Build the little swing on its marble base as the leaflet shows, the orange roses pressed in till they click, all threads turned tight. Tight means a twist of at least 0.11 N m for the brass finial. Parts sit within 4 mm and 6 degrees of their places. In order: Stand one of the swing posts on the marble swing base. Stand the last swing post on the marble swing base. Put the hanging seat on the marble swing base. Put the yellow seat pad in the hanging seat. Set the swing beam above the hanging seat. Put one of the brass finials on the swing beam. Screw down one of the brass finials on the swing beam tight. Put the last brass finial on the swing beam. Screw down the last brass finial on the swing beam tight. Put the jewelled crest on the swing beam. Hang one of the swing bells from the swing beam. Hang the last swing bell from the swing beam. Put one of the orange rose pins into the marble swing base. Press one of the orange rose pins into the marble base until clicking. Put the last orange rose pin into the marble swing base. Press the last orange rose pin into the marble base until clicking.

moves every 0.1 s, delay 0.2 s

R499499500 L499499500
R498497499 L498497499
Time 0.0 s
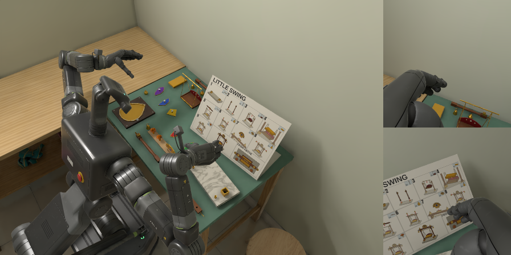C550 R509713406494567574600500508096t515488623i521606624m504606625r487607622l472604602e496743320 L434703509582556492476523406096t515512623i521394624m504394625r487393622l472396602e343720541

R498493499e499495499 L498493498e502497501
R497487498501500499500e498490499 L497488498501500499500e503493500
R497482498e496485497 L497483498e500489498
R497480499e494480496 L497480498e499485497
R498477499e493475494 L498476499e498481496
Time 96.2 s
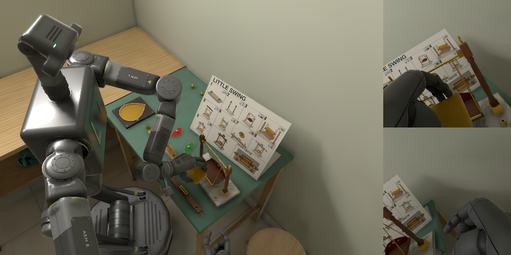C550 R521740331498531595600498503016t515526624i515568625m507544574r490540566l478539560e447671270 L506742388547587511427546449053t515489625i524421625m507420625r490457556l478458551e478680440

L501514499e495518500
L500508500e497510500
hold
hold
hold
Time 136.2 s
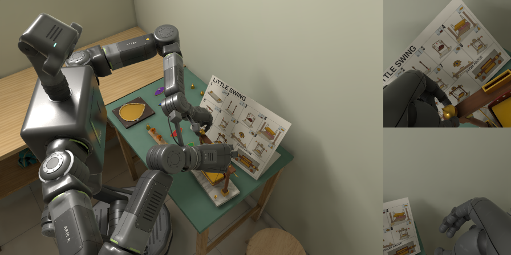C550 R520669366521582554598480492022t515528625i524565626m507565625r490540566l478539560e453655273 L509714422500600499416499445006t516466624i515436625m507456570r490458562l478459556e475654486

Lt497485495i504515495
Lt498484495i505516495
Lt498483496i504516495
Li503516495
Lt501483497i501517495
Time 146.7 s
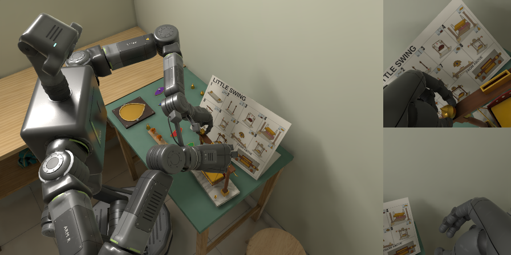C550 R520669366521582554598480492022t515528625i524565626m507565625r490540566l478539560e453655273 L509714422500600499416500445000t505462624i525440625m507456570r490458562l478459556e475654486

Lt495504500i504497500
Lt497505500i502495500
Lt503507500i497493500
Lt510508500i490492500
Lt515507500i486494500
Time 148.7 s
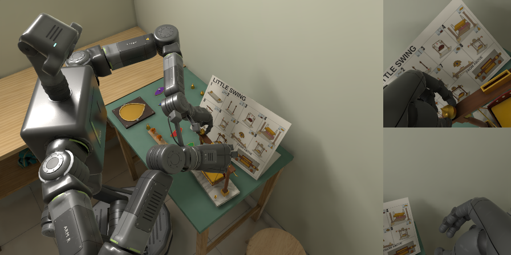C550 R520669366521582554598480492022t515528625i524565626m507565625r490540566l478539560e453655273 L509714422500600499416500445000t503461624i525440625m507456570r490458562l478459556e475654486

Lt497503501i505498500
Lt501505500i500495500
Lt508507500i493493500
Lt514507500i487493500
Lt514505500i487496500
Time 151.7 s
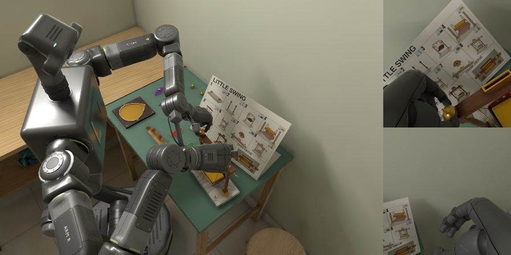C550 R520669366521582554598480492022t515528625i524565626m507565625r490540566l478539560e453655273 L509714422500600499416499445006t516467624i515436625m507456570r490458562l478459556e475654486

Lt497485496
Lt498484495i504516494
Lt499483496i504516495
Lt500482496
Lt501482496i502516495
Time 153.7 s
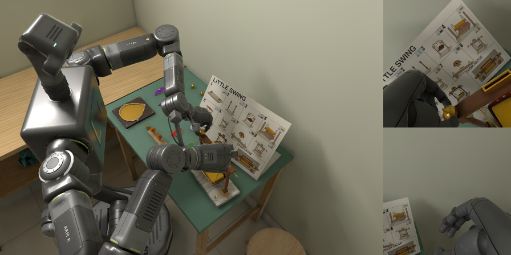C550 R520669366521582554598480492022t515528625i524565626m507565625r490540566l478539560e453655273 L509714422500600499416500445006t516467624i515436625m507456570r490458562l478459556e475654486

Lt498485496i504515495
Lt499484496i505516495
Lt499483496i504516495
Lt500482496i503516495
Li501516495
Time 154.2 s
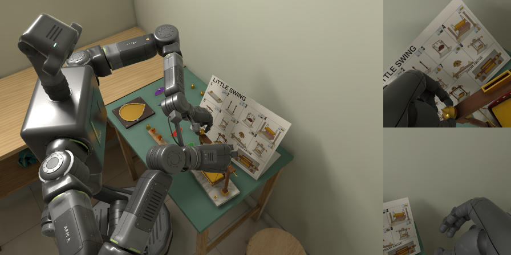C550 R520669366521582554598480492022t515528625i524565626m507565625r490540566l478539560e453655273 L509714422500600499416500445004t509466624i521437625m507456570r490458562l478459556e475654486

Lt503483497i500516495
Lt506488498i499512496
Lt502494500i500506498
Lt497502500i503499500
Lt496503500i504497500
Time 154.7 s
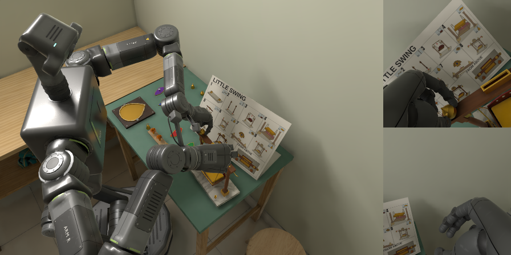C550 R520669366521582554598480492022t515528625i524565626m507565625r490540566l478539560e453655273 L509714422500600499416500445000t503462624i527440625m507456570r490458562l478459556e475654486

Lt500506500i501495500
Lt506508500i494493500
Lt512508500i488493500
Lt513505500i488495500
Lt499499500i500501500m500500501
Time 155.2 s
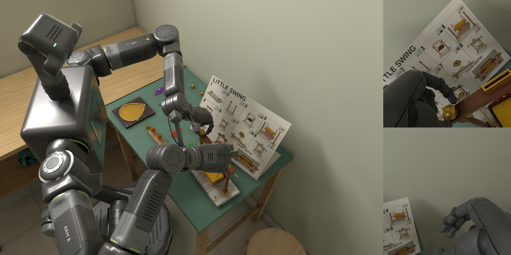C550 R520669366521582554598480492022t515528625i524565626m507565625r490540566l478539560e453655273 L509714422500600499416499445010t507469624i523433625m507456570r490458562l478459556e475654486

Lt503502500i497501500m500501504r500502503l500500501
Lt502503500i497501500r500502504l500500502
Lt505496500i495497500l501502504
Li498502500
Lt501495500i499503500
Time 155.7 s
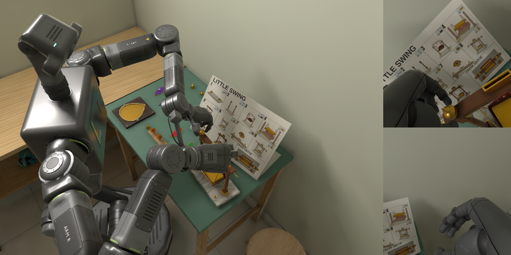C550 R520669366521582554598480492022t515528625i524565626m507565625r490540566l478539560e453655273 L509714422500600499416499445013t514472624i516432625m507457573r490460565l478460558e475654486

Lt500495500
Lt500500499i500499500
Lt501495498i501504499l500499499
Lt501491497i502509498m500500497r500500497l500500498
Lt501488497i502513497l501500497
Lm500500497r500500497l501500497
Lm500500497r500500497
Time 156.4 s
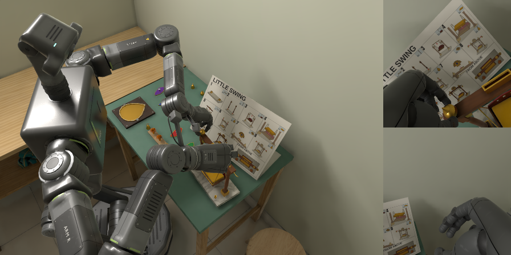C550 R520669366521582554598480492022t515528625i524565626m507565625r490540566l478539560e453655273 L509714422500600499416499445006t515466624i516434625m507457572r490460565l479461558e475654486

Lm500500497r500500497l500500497
L499499501t501489496m500500497r500500497
Lm500500497r500500497l500500498
Lm500500497r500499497l500499498
hold
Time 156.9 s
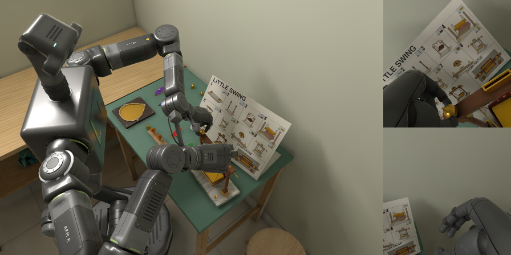C550 R520669366521582554598480492022t515528625i524565626m507565625r490540566l478539560e453655273 L509714422500600499416500445005t515466624i516434625m507456567r491460560l479461554e475654486

Lm500500497r499499498l500499498
hold
hold
Lm500499499r500499499l500499499
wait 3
Lr500499499l500499500
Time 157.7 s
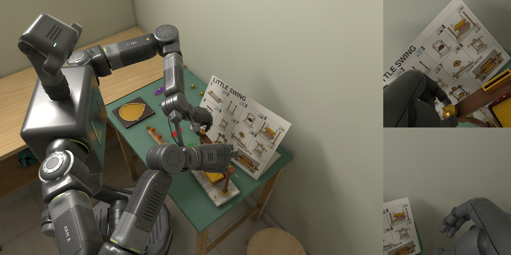C550 R520669366521582554598480492022t515528625i524565626m507565625r490540566l478539560e453655273 L509714422500600499416500445006t515466624i516434625m507455563r490458556l478458551e475654486

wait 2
Lt501492498i501508498m500500501r500501501l500501501
Lt500504500i500496500m500500502r500501502
Lt500505500i500495500m500500503r500501503l501501502
Ll501501502
Lt501502500i499498500m500500503r500500502l501500502
Lr500500502l500500502
Lt502499500i499501500
Lt501494499i500506499m500500501
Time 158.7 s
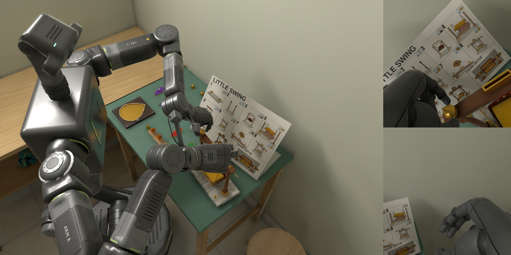C550 R520669366521582554598480492022t515528625i524565626m507565625r490540566l478539560e453655273 L509714422500600499416500446013t516470624i515430625m507456567r490459560l478459554e475654486

Lt501487497i501513498r500500501
Lt500483496i502517497m500500501
Lt497485496i503515496l501500501
Li503515496m500500501
Lt497486495i504515495r500501501
Lt498485495i504515495m500500501
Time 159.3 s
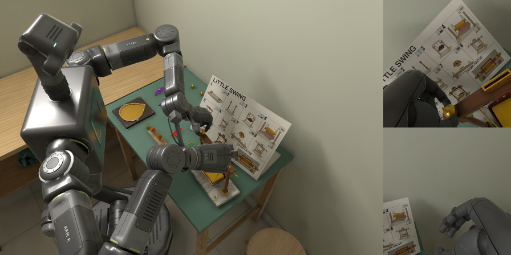C550 R520669366521582554598480492022t515528625i524565626m507565625r490540566l478539560e453655273 L509714422500600499416500445005t514465624i516435625m507456568r490459561l479459555e475654486

Lt499484495i504516495
Lt500483496i503516496
Lt501482496
Li501516496
Lt504483496i500516495
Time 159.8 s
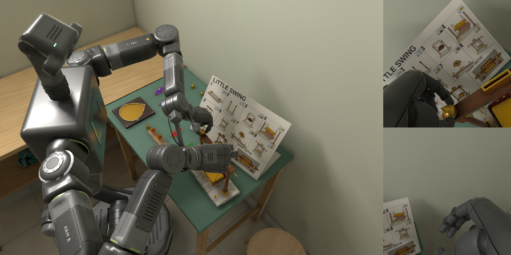C550 R520669366521582554598480492022t515528625i524565626m507565625r490540566l478539560e453655273 L509714422500600499416500445002t508463624i522437625m507456569r490460562l479459556e475654486

Lt497498500i504502499
Lt495501500i504499499
Lt496502500i504498500
Lt500504500i500496500
Lt507507500i494493500
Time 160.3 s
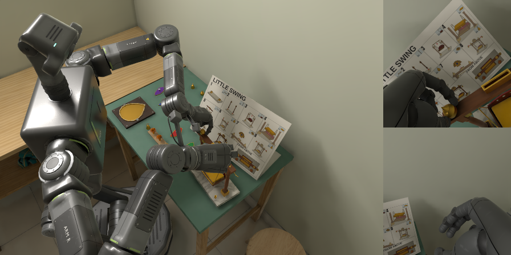C550 R520669366521582554598480492022t515528625i524565626m507565625r490540566l478539560e453655273 L509714422500600499416500445000t501461624i529438625m507456569r490460562l479459556e475654486

Lt513508500i487493500
Lt514506500i486495500
Lt510500500i491501500
Lt505491498i497509498
Lt502484496i502516497
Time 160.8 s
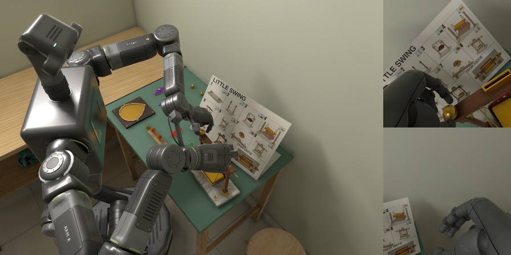C550 R520669366521582554598480492022t515528625i524565626m507565625r490540566l478539560e453655273 L509714422500600499416499445011t514469624i517430625m507456569r490460562l479459556e475654486

Lt498485496i503516496
Lt497486496
Lt497486496i503515496
Lt498485495
Lt499484495i503516495
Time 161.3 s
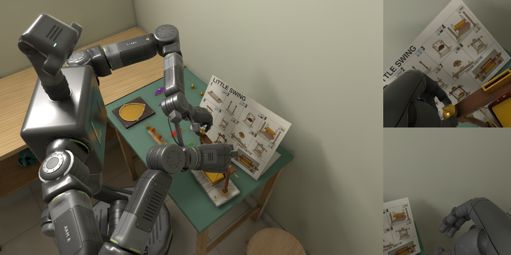C550 R520669366521582554598480492022t515528625i524565626m507565625r490540566l478539560e453655273 L509714422500600499416500445005t513465624i516434625m507456569r490460562l479459556e475654486

Lt500483495i503516495
Lt501482496i503516495
Li502516495
Lt504482497i501516496
Lt497498500i503503500
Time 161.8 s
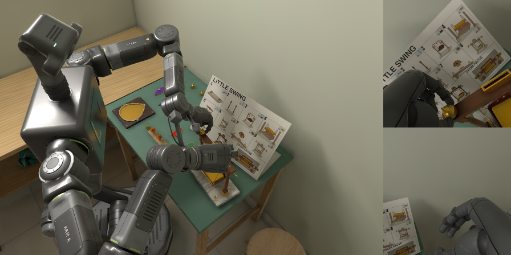C550 R520669366521582554598480492022t515528625i524565626m507565625r490540566l478539560e453655273 L509714422500600499416500445001t506463624i523437625m507456569r490460562l479459556e475654486

Lt497500500i504500500
Lt495503500i504498500
Lt498503500i502497500
Lt504506500i497494500
Lt511508500i490493500
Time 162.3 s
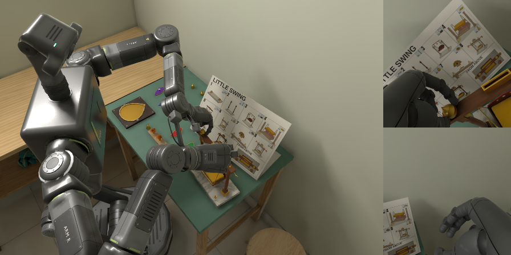C550 R520669366521582554598480492022t515528625i524565626m507565625r490540566l478539560e453655273 L509714422500600499416500445000t500462624i530437625m507456569r490460562l479459556e475654486

Lt515507500i486494500
Lt512503500i489499500
Lt507495499i495506499
Lt503486497i500514497
Lt501483496i502517496
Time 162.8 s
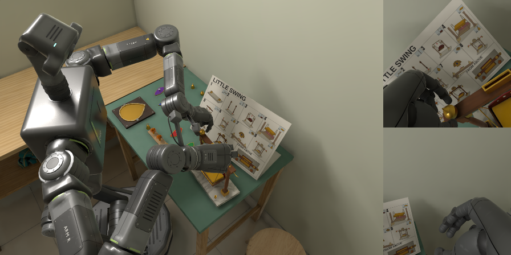C550 R520669366521582554598480492022t515528625i524565626m507565625r490540566l478539560e453655273 L509714422500600499416499445011t516469624i516430626m507456569r490460562l479459556e475654486

Lt497485496
hold
Lt497485495i503516495
Lt498484495i504516495
Lt498483495i505517495
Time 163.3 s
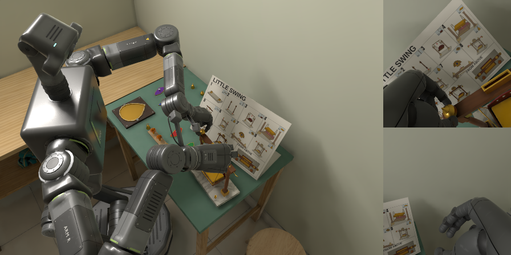C550 R520669366521582554598480492022t515528625i524565626m507565625r490540566l478539560e453655273 L509714422500600499416500445005t513465624i516434625m507456569r490460562l479459556e475654486

hold
Lt501482496i503517495
hold
Lt504483496i499516495
Lt497499500i503501500
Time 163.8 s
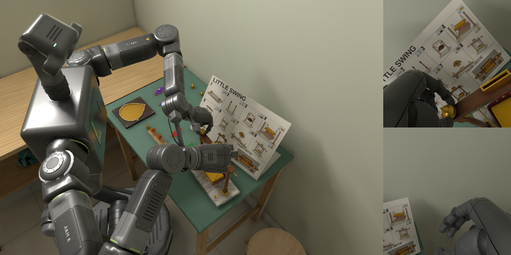C550 R520669366521582554598480492022t515528625i524565626m507565625r490540566l478539560e453655273 L509714422500600499416500445000t506461624i526438625m507456569r490460562l479459556e475654486

Lt495502500i504498500
Lt496504500i504497500
Lt500506500i499494500
Lt508508500i492493500
Lt514507500i487493500
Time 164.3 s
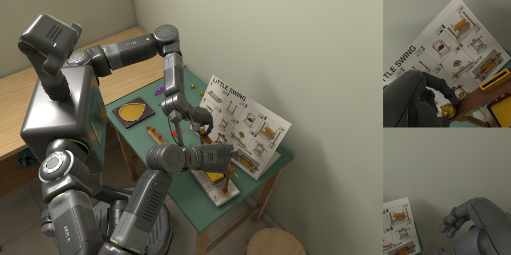C550 R520669366521582554598480492022t515528625i524565626m507565625r490540566l478539560e453655273 L509714422500600499416500446001t500462623i530437625m507456569r490460562l479459556e475654486

Lt514505500i487496500
Lt509498499i493503499
Lt504490498i498511498
Lt502484496i502517497
Lt497485496i502516496
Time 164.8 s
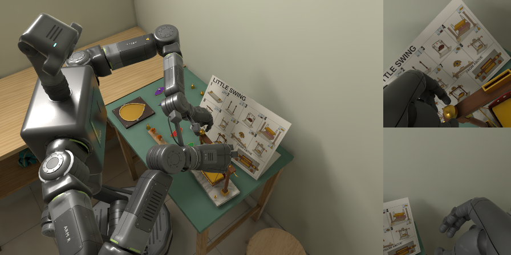C550 R520669366521582554598480492022t515528625i524565626m507565625r490540566l478539560e453655273 L509714422500600499416499445007t516467623i515433624m507456569r490460562l479459556e475654486

hold
Lt497485496i503515496
Li504515496
Lt499484496i505515496
Lt499483495i504516495
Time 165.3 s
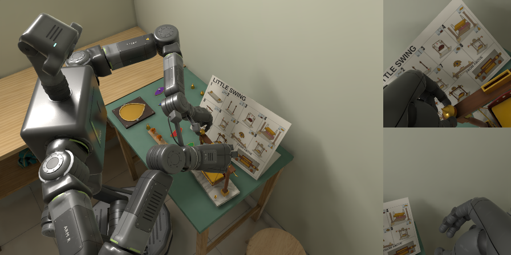C550 R520669366521582554598480492022t515528625i524565626m507565625r490540566l478539560e453655273 L509714422500600499416500445005t513465624i516435625m507456569r490460562l479459556e475654486

Lt500482495i503516495
Lt502482496i502517495
hold
Lt497498500i503503500
Lt496501500i503499500
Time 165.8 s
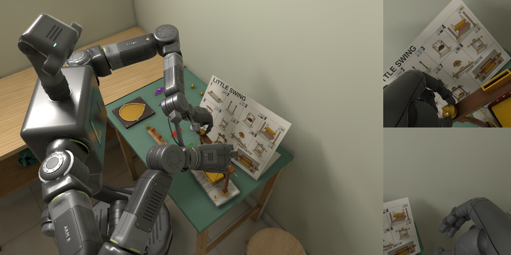C550 R520669366521582554598480492022t515528625i524565626m507565625r490540566l478539560e453655273 L509714422500600499416500445000t505461624i526438625m507456569r490460562l479459556e475654486

Lt496503500i504498500
Lt499504500i501496500
Lt506507500i495493500
Lt512508500i488492500
Lt515506500i486494500
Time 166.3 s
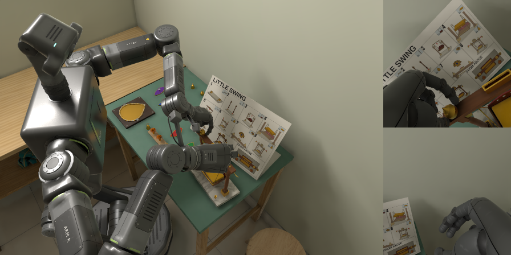C550 R520669366521582554598480492022t515528625i524565626m507565625r490540566l478539560e453655273 L509714422500600499416499445004t502464624i529435625m507456569r490460562l479459556e475654486

Lt511501500i490500500
Lt506493499i496508499
Lt502486497i501515497
Lt501484496i502517496
Lt497486496
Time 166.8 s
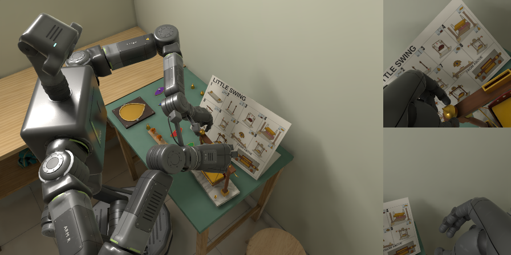C550 R520669366521582554598480492022t515528625i524565626m507565625r490540566l478539560e453655273 L509714422500600499416499445007t517467623i515433625m507456569r490460562l479459556e475654486

Lt497486496i503515496
Lt497485495
Lt498484495i505516495
Lt499483495
Lt499483496i503517495
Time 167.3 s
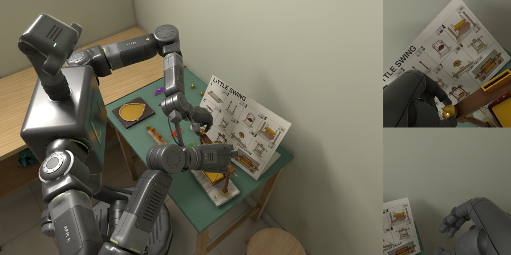C550 R520669366521582554598480492022t515528625i524565626m507565625r490540566l478539560e453655273 L509714422500600499416500445005t513465624i517435625m507456569r490460562l479459556e475654486

Lt501482496i501517495
Li501517495
Lt505483496
Lt497500500i503501500
Lt496503500i504498500
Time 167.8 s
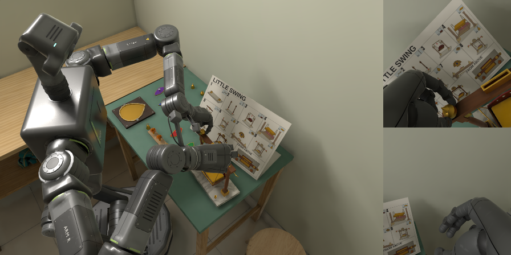C550 R520669366521582554598480492022t515528625i524565626m507565625r490540566l478539560e453655273 L509714422500600499416500445000t504460623i526439625m507456569r490460562l479459556e475654486

Lt497504500i502496500
Lt503506500i498494500
Lt509508500i491492500
Lt514507500i486494500
Lt512504500i488498500
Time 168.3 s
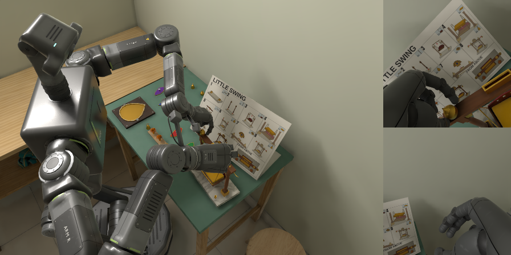C550 R520669366521582554598480492022t515528625i524565626m507565625r490540566l478539560e453655273 L509714422500600499416499445004t502464623i528435625m507456569r490460562l479459556e475654486

Lt508496499i494505499
Lt503488498i499512498
Lt502483496i502516496
Lt498485496i502516496
Lt497486496i503515496
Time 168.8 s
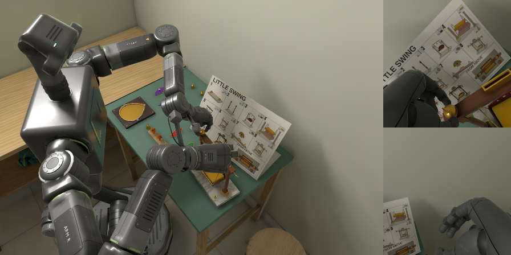C550 R520669366521582554598480492022t515528625i524565626m507565625r490540566l478539560e453655273 L509714422500600499416499445006t516466623i515434625m507456569r490460562l479459556e475654486

Li504516496
Lt498485495
Lt499484495i503516495
Lt500482496i503516495
Lt501482496i503516495
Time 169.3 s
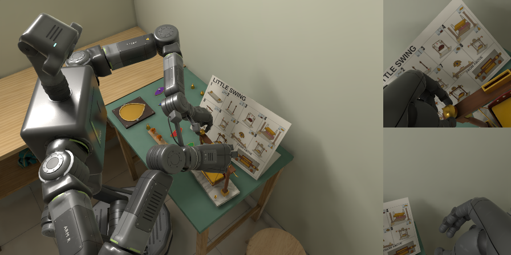C550 R520669366521582554598480492022t515528625i524565626m507565625r490540566l478539560e453655273 L509714422500600499416500445004t510465624i519435625m507456569r490460562l479459556e475654486

Lt503482496i502516495
Lt504483496i499516495
Lt498499500i503502500
Lt496502500i504499500
Lt496503500i504498500
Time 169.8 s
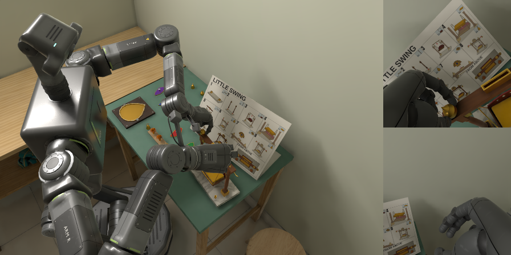C550 R520669366521582554598480492022t515528625i524565626m507565625r490540566l478539560e453655273 L509714422500600499416500445000t504460623i526439625m507456569r490460562l479459556e475654486

Lt500505500i500496500
Lt507507500i494493500
Lt513508500i488493500
Lt514506500i486495500
Lt510500500i491501500
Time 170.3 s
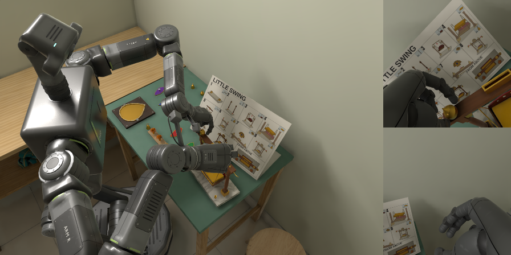C550 R520669366521582554598480492022t515528625i524565626m507565625r490540566l478539560e453655273 L509714422500600499416499446006t505466624i526433625m507456569r490460562l479459556e475654486

Lt505491498i497509498
Lt502484497i502516497
Lt498484496i503516496
Lt497486496
Lt497486495i502515495
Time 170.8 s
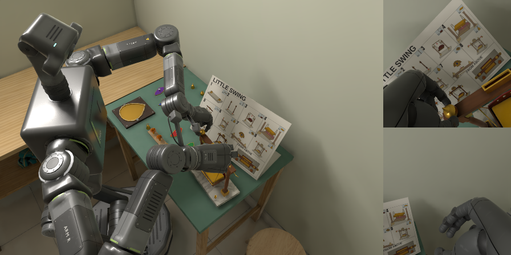C550 R520669366521582554598480492022t515528625i524565626m507565625r490540566l478539560e453655273 L509714422500600499416500445006t516465624i516434625m507456569r490460562l479459556e475654486

Lt498485495i503516495
Lt499484495i504516495
Lt499483496
Lt500482496i503517495
hold
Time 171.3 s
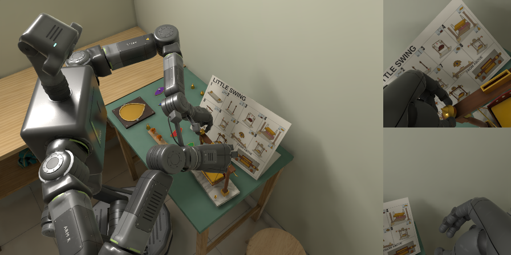C550 R520669366521582554598480492022t515528625i524565626m507565625r490540566l478539560e453655273 L509714422500600499416500445004t510464623i520435625m507456569r490460562l479459556e475654486

Lt503483496i500517495
Lt498498500i503503500
Lt497500500i504500500
Lt497502500i505498500
Lt499503500i502497500
